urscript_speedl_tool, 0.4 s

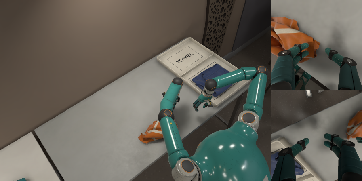R 328 1461 1033, -14 99 2, -94 -13 -31, 40, tips 0 -29 146, 12 28 147, -12 28 147. L 131 1522 1049, -19 93 -32, 47 37 80, 44, tips 0 31 145, 12 -30 147, -12 -30 147. Base. Camera 2367, -6 77 63, 100 7 0

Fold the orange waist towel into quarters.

speedl(in_tool([0.000, 0.000, 0.000, 0.00, 0.00, 0.00]), a=5) # right
rq_move(175) # right
set_thumb([0.000, 0.000, 0.000]) # right
set_index([0.000, 0.000, 0.000]) # right
set_middle([0.000, 0.000, 0.000]) # right
speedl(in_tool([-0.003, -0.005, 0.033, 0.07, 0.06, 0.15]), a=5) # left
rq_move(168) # left
set_thumb([0.000, 0.000, 0.000]) # left
set_index([0.000, 0.000, 0.000]) # left
set_middle([0.000, 0.004, 0.000]) # left
set_base([0.000, 0.000, 0.000])
